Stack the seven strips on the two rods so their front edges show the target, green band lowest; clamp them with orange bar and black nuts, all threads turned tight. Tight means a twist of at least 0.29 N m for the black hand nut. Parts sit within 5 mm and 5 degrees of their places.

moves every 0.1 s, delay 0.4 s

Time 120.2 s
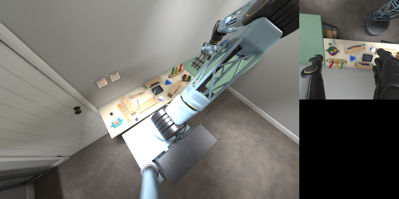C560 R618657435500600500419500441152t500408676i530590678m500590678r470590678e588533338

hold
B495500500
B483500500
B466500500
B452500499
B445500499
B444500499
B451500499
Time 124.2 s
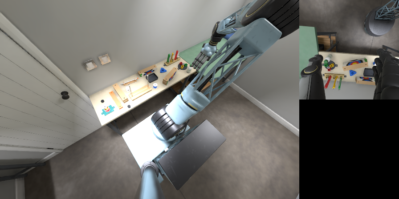C560 R618659434500600500419500441152t500408676i530590678m500590678r470590678e588532338

R500523500e500522500
R500522500e500522501
R500521500e500522500
R500520500e499522499
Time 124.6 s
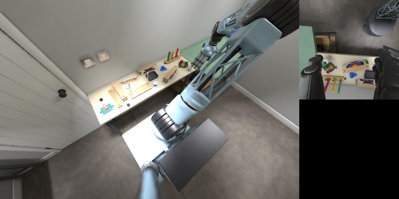C560 R618658434500600499419500441152t500408676i530590678m500590678r470590678e588532338

R499523500e500523500
R499523500e500523500
R500523500e500523500
R500522499e500523500
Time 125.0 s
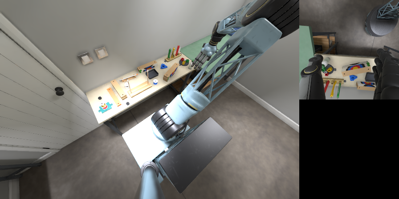C560 R618659434500600499419500441152t500408676i530590678m500590678r470590678e588532338

R500523499e500523500
R500521500e500522500
R500518500e499521499
R500512500e498517498
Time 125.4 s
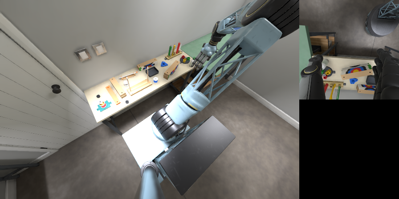C560 R618658435500600500419500441152t500408676i530590678m500590678r470590678e588532338

R500508500e499511499
R500503500
hold
hold
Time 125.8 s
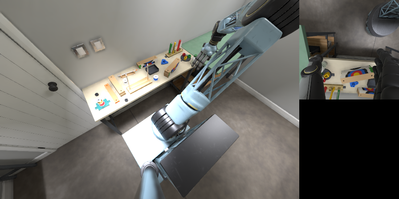C560 R618658434500600500419500441152t500408676i530590678m500590678r470590678e588532338

hold
R494500499500502500500t500501500i500499500m500499500r500499500
R487499499500505500500t500505500i500495500m500495500r500495500
R473497498500510500500t500508500i500492500m500492500r500492500
R462495497500515499500t500510500i500490500m500490500r500490500
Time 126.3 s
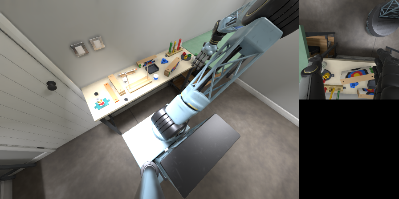C560 R618657435500600500419500441152t500408676i530590678m500590678r470590678e588533338

R450494495500520499500t500510499i500490499m500490499r500490499
R443494495501522500500t500509499i500489499m500489499r500489499
R440494494501523500500t500507500i500489500m500489500r500489500
R440494494500523500500t500506500i500489500m500489500r500489500
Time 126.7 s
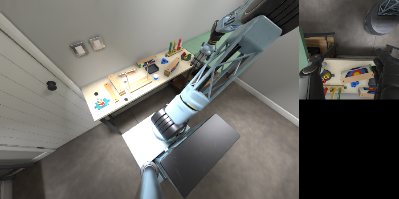C560 R613656434500600500415500447149t500412676i530585679m500585679r470585679e585531338

R440493495500524500500t500506500i500489500m500489500r500489500
R440494495500524500500t500507500i500489500m500489500r500489500
R441493494500524501500t500508499i500489500m500489500r500489500
R441493494501523501500t500509499i500488500m500488500r500488500
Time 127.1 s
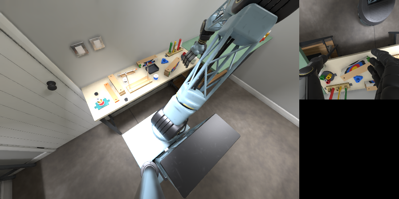C560 R592654432501600501404502474125t500423676i530572678m500572678r470572678e571522337

R441492495501524500500t500510500i500488500m500488500r500488500e470489494
R440492494500524500500t500510500i500495500m500495500r500495500
R440491495500525501500t500510500i500495500m500495500r500495500
R441491495501525501500t500511500i500496500m500496500r500496500
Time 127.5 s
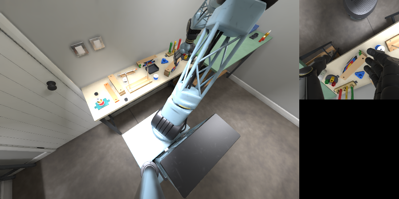C560 R568652430502600501400502507105t500430676i530559678m500559678r470559678e556516336

R441491494501525500500t500510500
R441491494501524500500t500501500
R441491494501525501500t500511499i500492499m500492499r500492499
R441490495501525501500t500502500i500499500m500499500r500499500
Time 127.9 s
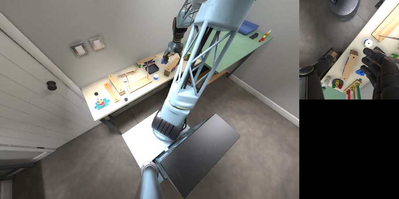C560 R544649428503600501408502540085t500441676i530549678m500549678r470549678e543511333

R441490494501525501500
R440490494501525501500t500501500
R441491494501526501500i500502500m500502500r500502500
R441492494501526501500e483501502
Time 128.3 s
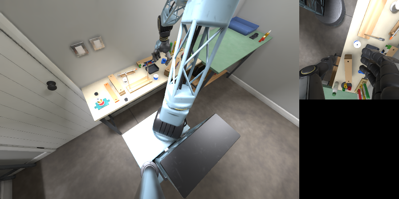C560 R521645426504600502427501569073t500448676i530545678m500545678r470545678e532509331

R441495495501526501500
R440498495501526501500
R440501494501526501500
R440505494501526500500
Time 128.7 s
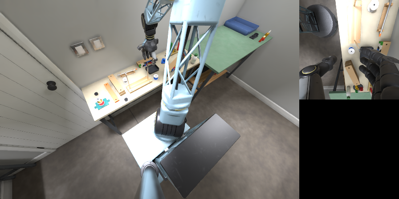C560 R497641423504600503456500590070t500451676i530545678m500545678r470545678e523508330

R442510495502525500500
R442513496502525501500
R443519495502525501500
R445523495502524501500
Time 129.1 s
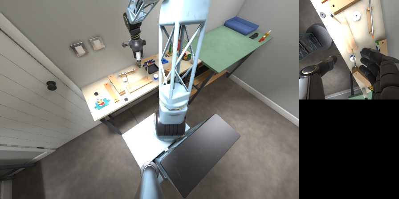C560 R473640421505600503491498600070t500452676i530545678m500545678r470545678e515509332

R448529496502522501500e469517522
R451533497502521501500
R455538497502520501500
R457541497502519501500
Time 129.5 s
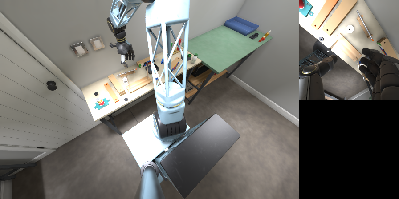C560 R450644419506600503526495596070t500452676i530545678m500545678r470545678e503513339

R458543497502518501500
R461544498502518501500
R464546498502516501500
R467546498501514501500
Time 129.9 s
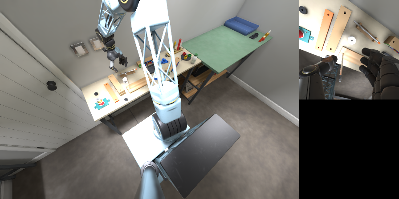C560 R430658418507600504553493584070t500452676i530545678m500545678r470545678e489521347

R475543498501511501500e471527513
R484537499501508501500e479522511
R493527499e488515508
R497516500e493508504
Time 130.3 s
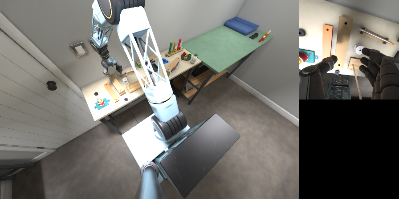C560 R414675417507600504572492568070t500452676i530545678m500545678r470545678e473532354

R500507500e498503502
R500502500
hold
hold
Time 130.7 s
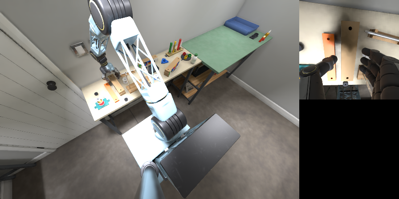C560 R407690416507600503580492559070t500452676i530545678m500545678r470545678e463541358

R503503497
R507506493
R512512486501500500500
R515516483501501501500
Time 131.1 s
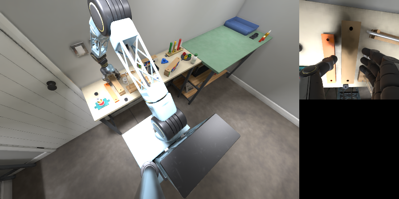C560 R406692416507600504580492560070t500452676i530545678m500545678r470545678e462542359

R512521485
R508522492t500502500i500498500m500498500r500498500
R503520497t500505500i500495500m500495500r500495500
R501514499t500509500i500491500m500491500r500491500
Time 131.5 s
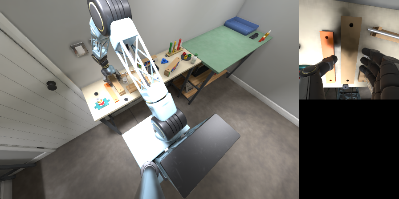C560 R409695414507600504580492560070t500452676i530545678m500545678r470545678e463541358

Rt500502500i500499500m500499500r500499500
Rt500508499i500496500m500496500r500496500
Rt500519496i500491498m500491498r500491498
R500500500t500530492i500484497m500484497r500484497
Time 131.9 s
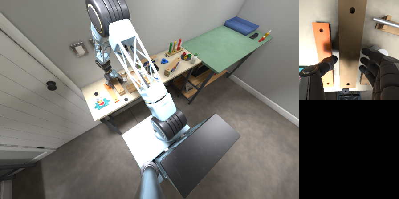C560 R412703410506600505581493559067t500453676i530544678m500544678r470544678e461543358

Rt500530491i500484497m500483497r500483497
Rt500530490i500482496m500482496r500482496
hold
Rt500529491i500483497m500483497r500483497
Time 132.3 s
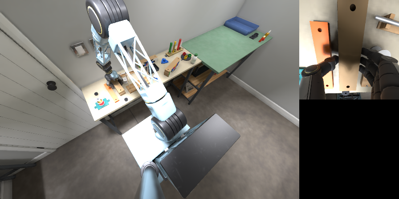C560 R412705410506600505581493559056t500460675i530539678m500539678r470539678e460544359

Rt500528491
R500496500
R500490499500499500500
R504481493500496500500t500527492i500485497m500485497r500484497e513485494
R510472483500492500500t500526492r500485497
R517469471499486501500
R523473459499481501500
